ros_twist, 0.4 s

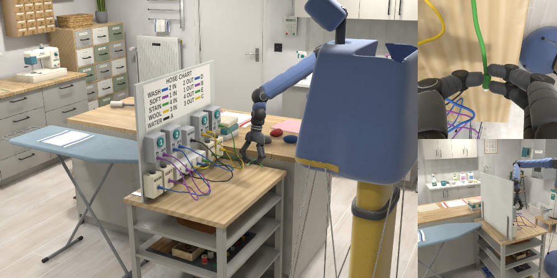R 603 -322 128, 6 20 -98, -99 10 -4, 5, tips 0 -17 159, 15 9 162, -15 13 161. Base. Camera -578 1976 1134, 50 -80 -32, -85 -52 -2

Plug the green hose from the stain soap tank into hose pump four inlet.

twist: {linear: {x: 0.033, y: -0.040, z: 0.129}, angular: {x: 0.32, y: -0.17, z: -0.87}}
gripper: {position: 0.000}
thumb: {thumb_x: 0.000, thumb_y: 0.003, thumb_z: -0.001}
index: {index_x: 0.000, index_y: -0.002, index_z: -0.002}
middle: {middle_x: 0.000, middle_y: -0.002, middle_z: -0.001}
cmd_vel: {linear: {x: 0.000, y: 0.000}, angular: {z: 0.000}}
